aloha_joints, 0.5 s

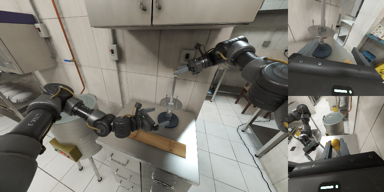R joints 109 5 -104 23 -48 78 -121, 710 -30 1245, -4 91 -42, 100 5 0, 25. L joints 93 36 -125 129 32 -43 -106, 540 31 1052, 68 -71 -17, -72 -69 0, 110. Torso joints 712. Base. Camera 137 21 1429, 82 20 -54, 23 -97 0
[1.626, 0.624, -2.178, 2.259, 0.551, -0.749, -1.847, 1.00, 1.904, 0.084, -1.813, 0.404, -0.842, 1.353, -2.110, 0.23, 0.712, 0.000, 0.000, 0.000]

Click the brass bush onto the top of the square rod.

[1.630, 0.621, -2.181, 2.248, 0.543, -0.742, -1.831, 1.00, 1.868, 0.093, -1.797, 0.419, -0.841, 1.326, -2.135, 0.00, 0.711, 0.000, 0.000, 0.000]
